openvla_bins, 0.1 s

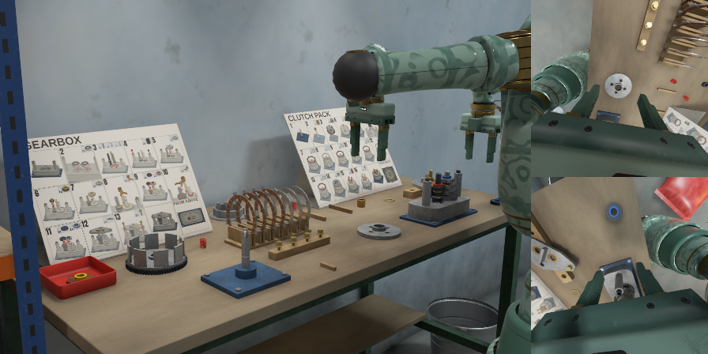R 613 -58 1688, 0 98 21, 59 17 -79, 57. L 242 -56 1390, 0 97 22, -66 -17 73, 67. Base. Camera 466, 0 -98 -22

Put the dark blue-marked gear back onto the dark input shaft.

145 133 139 128 125 127 133 128 128 128 128 128 128 156 128 128 128
